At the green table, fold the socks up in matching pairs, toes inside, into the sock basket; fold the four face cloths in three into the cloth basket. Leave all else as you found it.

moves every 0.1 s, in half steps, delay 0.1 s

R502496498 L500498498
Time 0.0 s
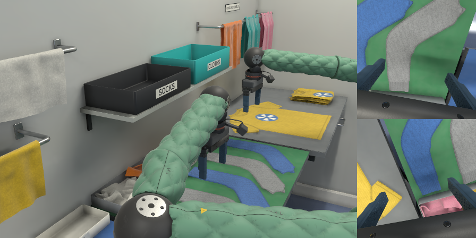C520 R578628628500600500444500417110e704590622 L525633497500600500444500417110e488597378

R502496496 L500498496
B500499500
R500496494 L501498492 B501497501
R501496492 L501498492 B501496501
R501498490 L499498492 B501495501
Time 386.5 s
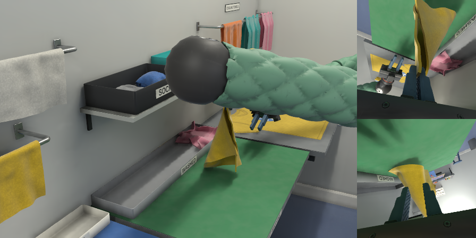C520 R576640596450546427579488439024e722585669 L544601553524582553406506533003e511534401

R507514483495490533500 L511456493505528512500
R505508488498494520500 L509472493502518506500
L502488496502508502500
L500498496
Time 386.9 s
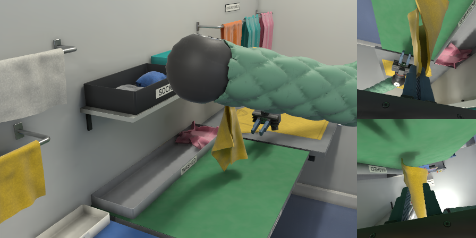C520 R578643594447535422583501444024e724591667 L545594553527582550412500548003e511533401

hold
hold
R502498498
hold
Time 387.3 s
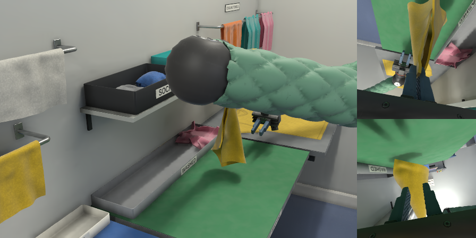C520 R577643593447535422583501444024e725591667 L545595552527582551412499548003e511534400

R504498496
Re488502501
hold
hold
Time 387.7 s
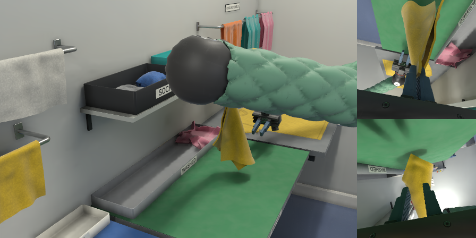C520 R578643593447535422583501444024e725590667 L545595553527582551412499548003e511534400

hold
hold
hold
hold
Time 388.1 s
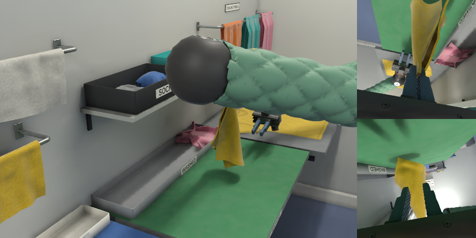C520 R578643593447535422583501444024e725590667 L545595552527582551412499548003e511534400

hold
hold
hold
hold
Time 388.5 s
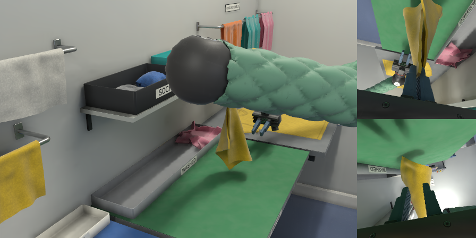C520 R578643593447535422583501444024e725590667 L545595552527582551412499548003e511534400

hold
hold
hold
hold
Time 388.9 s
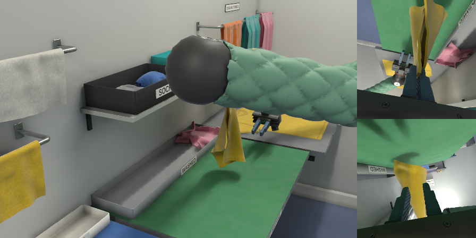C520 R578643593447535422583501444024e725590667 L545595552527582551412499548003e511534400

hold
hold
hold
hold
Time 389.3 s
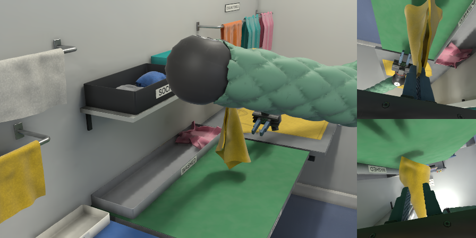C520 R578643593447535422583501444024e725590667 L545595552527582551412499548003e511534400

hold
hold
hold
hold
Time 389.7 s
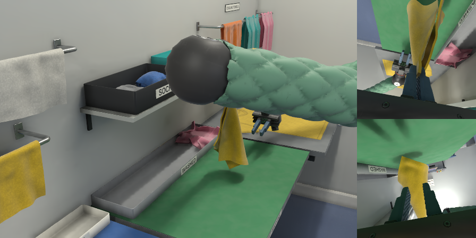C520 R578643593447535422583501444024e725590667 L545595552527582551412499548003e511534400

hold
hold
hold
hold
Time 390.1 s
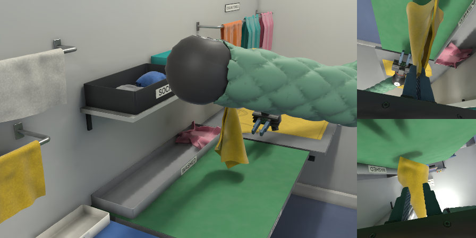C520 R578643593447535422583501444024e725590667 L545595552527582551412499548003e511534400

hold
hold
hold
hold
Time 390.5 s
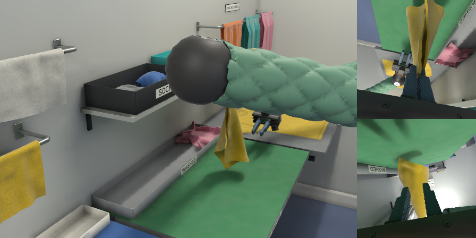C520 R578643593447535422583501444024e725590667 L545595552527582551412499548003e511534400

hold
hold
hold
hold
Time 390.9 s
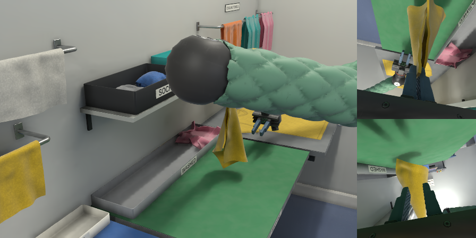C520 R578643593447535422583501444024e725590667 L545595552527582551412499548003e511534400

hold
hold
hold
hold
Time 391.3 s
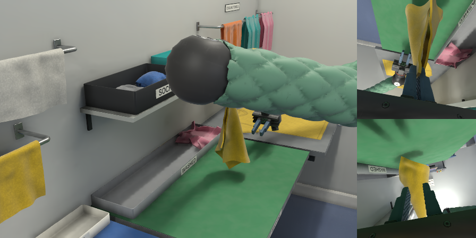C520 R578643593447535422583501444024e725590667 L545595552527582551412499548003e511534400

hold
hold
hold
hold
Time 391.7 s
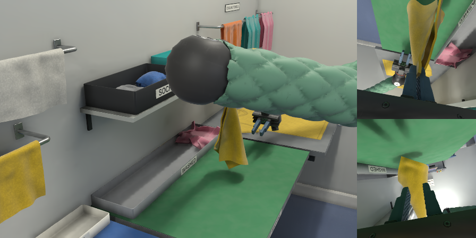C520 R578643593447535422583501444024e725590667 L545595552527582551412499548003e511534400

hold
hold
hold
hold
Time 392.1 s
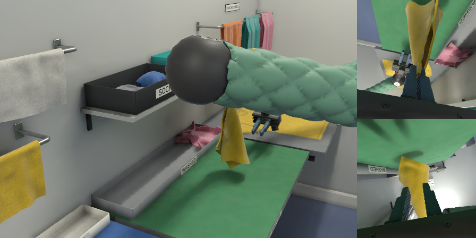C520 R578643593447535422583501444024e725590667 L545595552527582551412499548003e511534400

hold
hold
hold
hold
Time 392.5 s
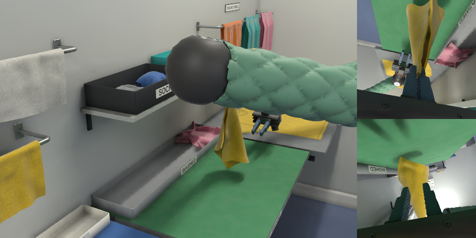C520 R578643593447535422583501444024e725590667 L545595552527582551412499548003e511534400

hold
hold
hold
hold
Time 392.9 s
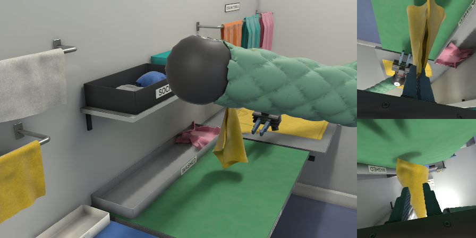C520 R578643593447535422583501444024e725590667 L545595552527582551412499548003e511534400

hold
hold
hold
hold
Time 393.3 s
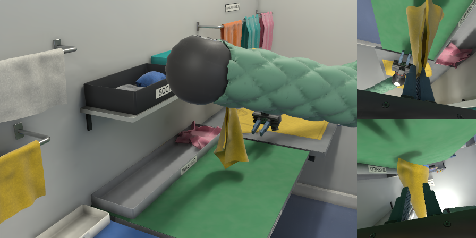C520 R578643593447535422583501444024e725590667 L545595552527582551412499548003e511534400

hold
hold
hold
hold
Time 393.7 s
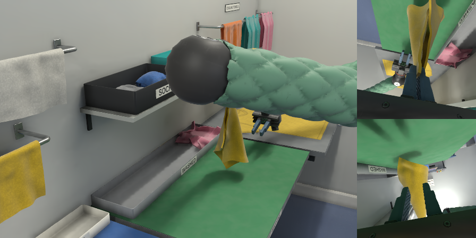C520 R578643593447535422583501444024e725590667 L545595552527582551412499548003e511534400

hold
hold
hold
hold
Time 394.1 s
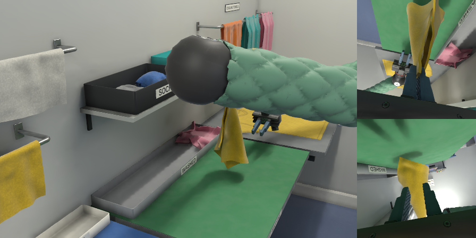C520 R578643593447535422583501444024e725590667 L545595552527582551412499548003e511534400

hold
hold
hold
hold
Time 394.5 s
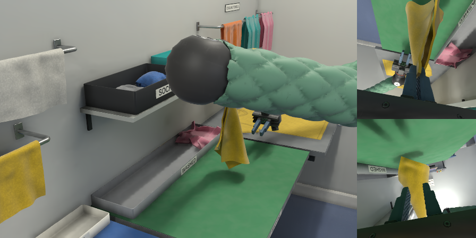C520 R578643593447535422583501444024e725590667 L545595552527582551412499548003e511534400

hold
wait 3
L500496498495508508500
L500494498489514515500
L502492500488516519500
